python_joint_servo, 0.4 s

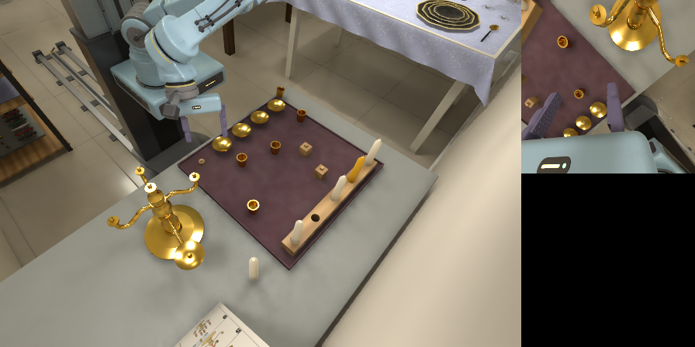R joints -37 65 -98 119 -72 -80 -31, 524 -177 200, 36 -25 -90, -55 -83 1, 72. Torso joints 480. Camera 941 -390 684, -39 42 -82, 72 70 2
arm.servo_j([-0.640, 1.132, -1.702, 2.069, -1.261, -1.390, -0.548])
arm.gripper.move(0.072)
torso.move(0.480)

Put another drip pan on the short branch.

arm.servo_j([-0.801, 1.227, -1.662, 2.319, -1.136, -1.328, -0.629])
